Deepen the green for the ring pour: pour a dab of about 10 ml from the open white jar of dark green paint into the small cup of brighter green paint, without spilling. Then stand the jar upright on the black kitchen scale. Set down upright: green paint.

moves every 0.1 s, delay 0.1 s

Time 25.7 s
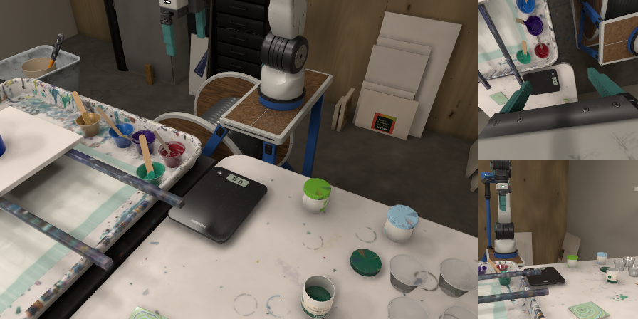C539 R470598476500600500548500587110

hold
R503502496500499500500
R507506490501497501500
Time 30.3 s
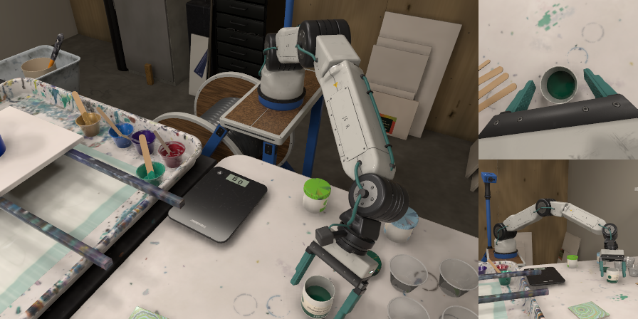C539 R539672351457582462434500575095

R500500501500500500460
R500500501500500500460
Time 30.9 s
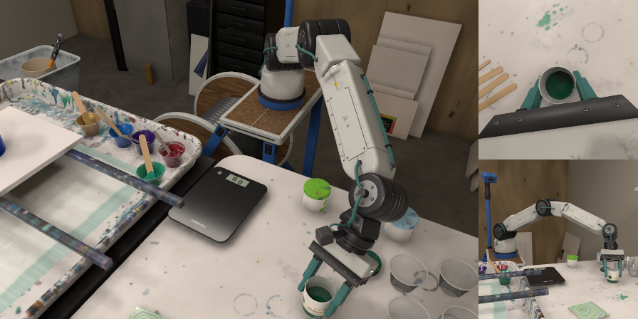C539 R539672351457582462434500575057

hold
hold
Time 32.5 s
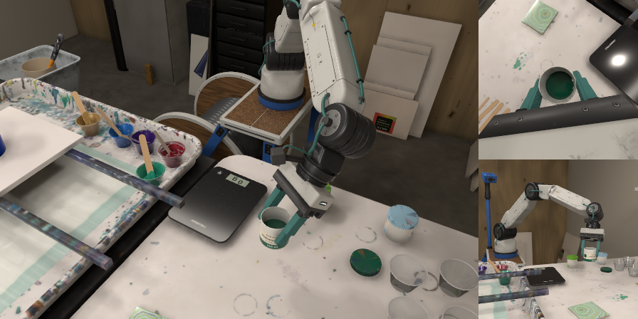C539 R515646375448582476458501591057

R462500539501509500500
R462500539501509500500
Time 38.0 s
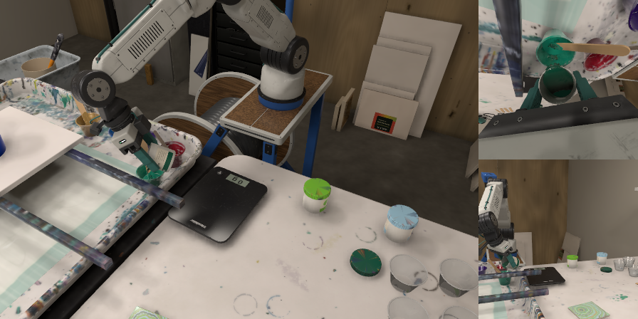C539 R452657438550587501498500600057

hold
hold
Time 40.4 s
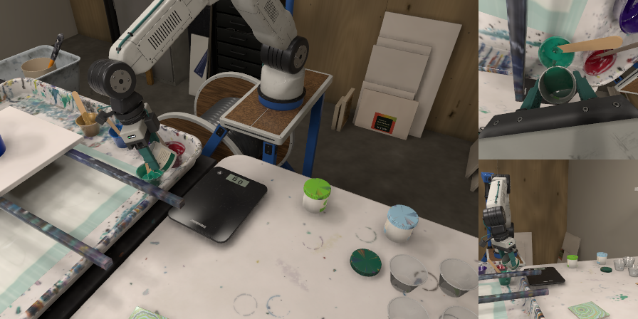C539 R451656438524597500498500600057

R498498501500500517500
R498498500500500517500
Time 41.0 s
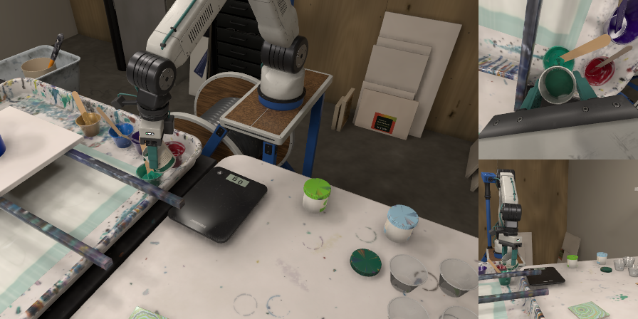C539 R450655438488599500498500600057

R497491500500500517500
R497490500500500517500
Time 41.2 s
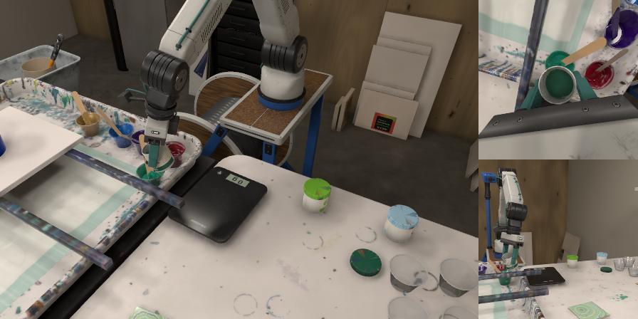C539 R449653438472596500498500600057

R497489500500500517500
R496490500499500516500
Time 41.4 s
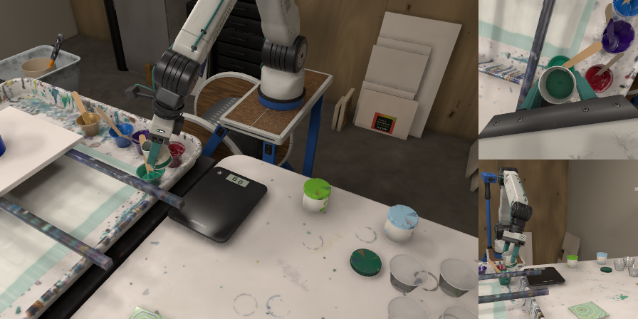C539 R448651438459591500498500600057

R496491500499500516500
R497494500500500512500
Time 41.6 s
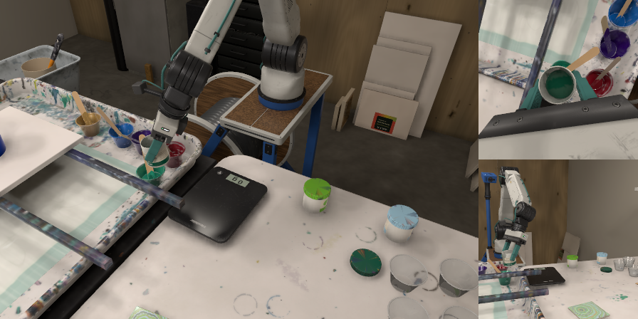C539 R447649438448586499498500600057

R499495500500500507500
R499497500500500503500
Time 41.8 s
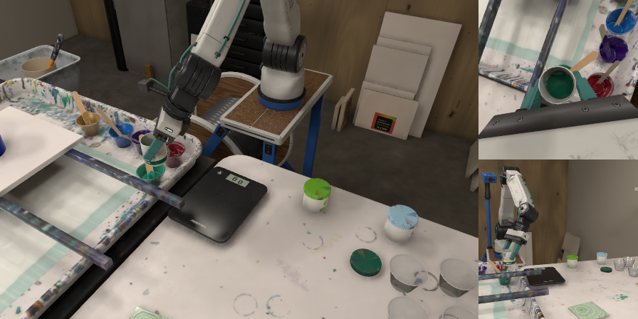C539 R447648438444583499498500600057

R500499500
hold
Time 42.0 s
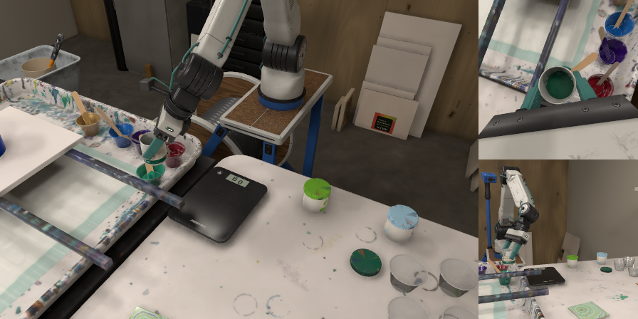C539 R447648437443582499498500600057

hold
hold
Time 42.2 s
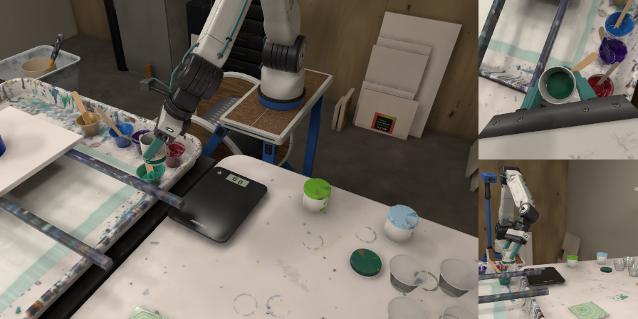C539 R447648437443582499498500600057

hold
hold
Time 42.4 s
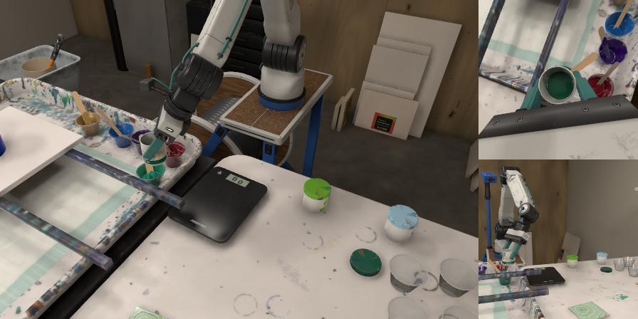C539 R447648438443582499498500600057

hold
hold
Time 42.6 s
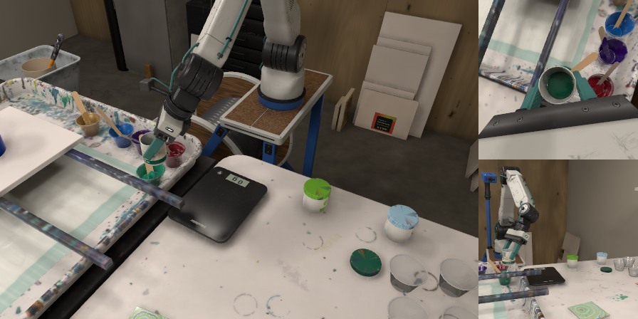C539 R447648438443582499498500600057

R505500497
R512500494
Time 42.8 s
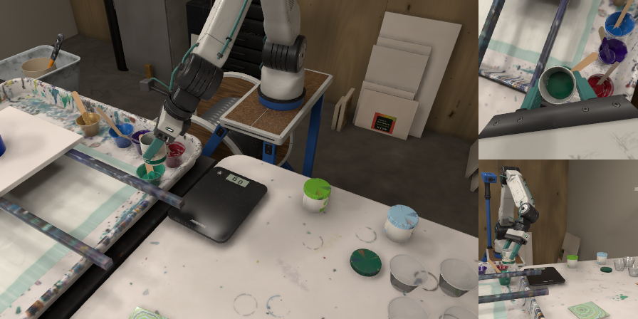C539 R447648437443582499498500600057

R520499489
R527499485
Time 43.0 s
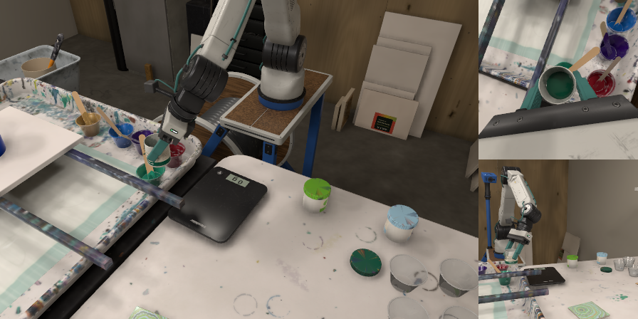C539 R451648436443582499498500600057

R535500480
R539500478
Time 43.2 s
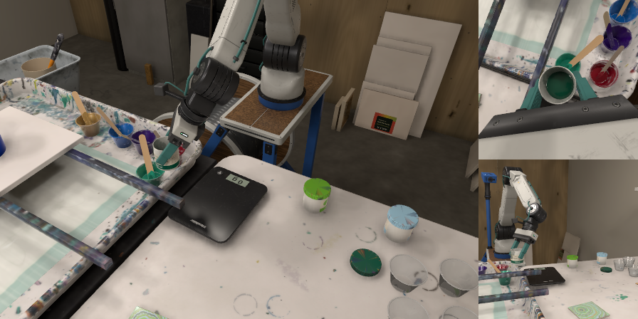C539 R460648431443582499498500600057

R540501477
R540505478500500500500
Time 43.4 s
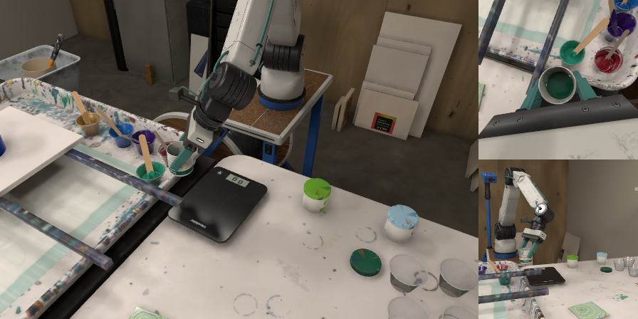C539 R467648427443582499498500600057

R538513479
R533522481
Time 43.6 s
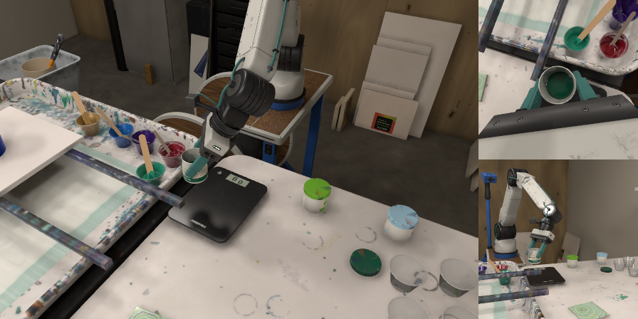C539 R476649422443582499498500600057

R523529487
R513531492
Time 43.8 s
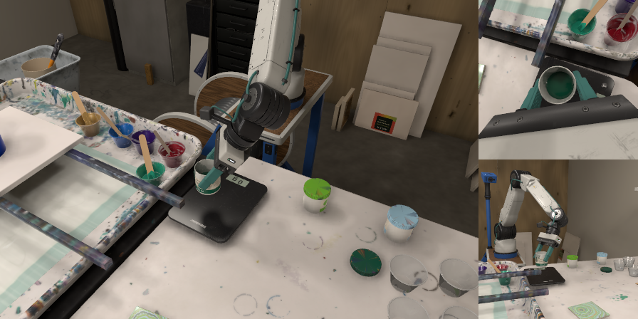C539 R482655418443582499498500600057

R506526497
R502519499
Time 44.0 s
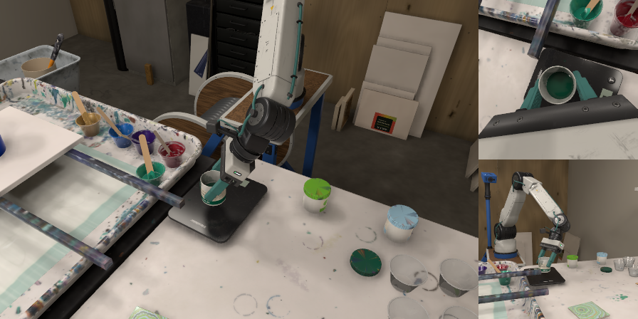C539 R484662417443582499498500600057

R500513500
R500509500
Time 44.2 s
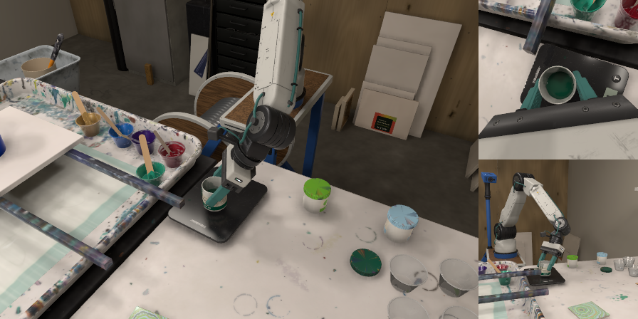C539 R485666416443582499498500600057

R500504500
hold
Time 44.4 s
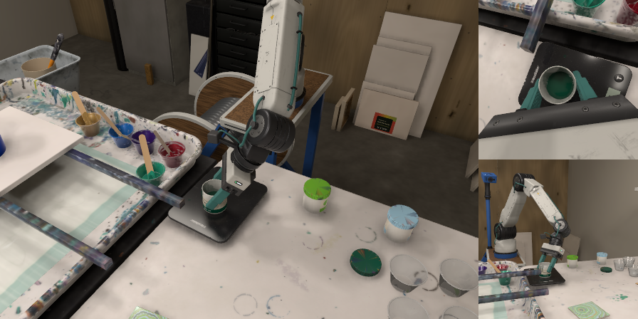C539 R485668416443582499498500600057

hold
hold
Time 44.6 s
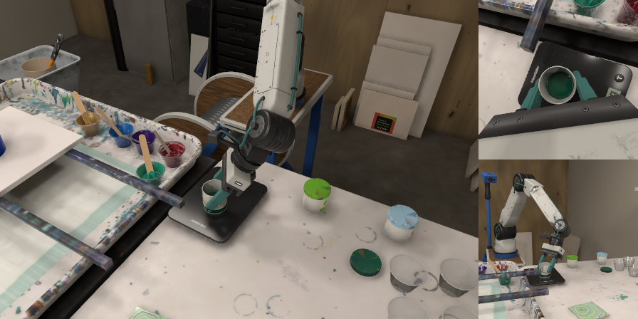C539 R485668416443582499498500600057

hold
R500500501500500500537
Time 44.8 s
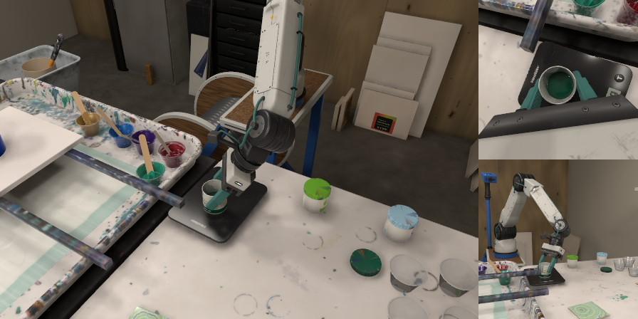C539 R485668416443582499498500600057

hold
hold
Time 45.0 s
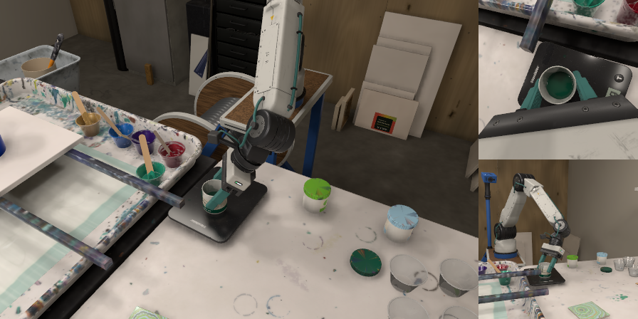C539 R485668417443582499498500600057

hold
hold
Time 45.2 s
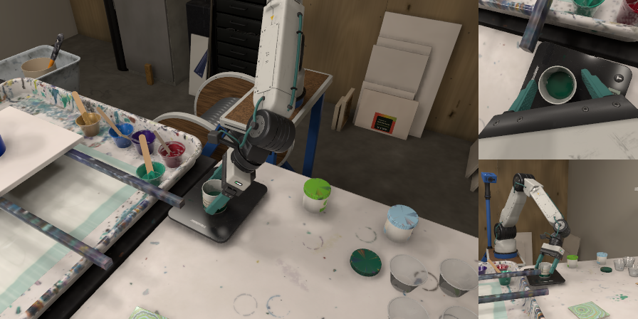C539 R485668417443582499498500600094

R500500500
R502498500
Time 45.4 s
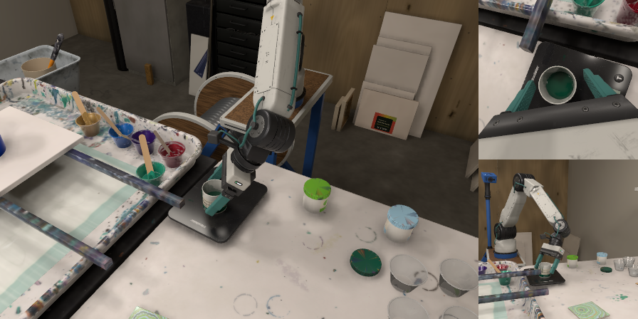C539 R485668417443582499498500600094

R505493500
R509486500
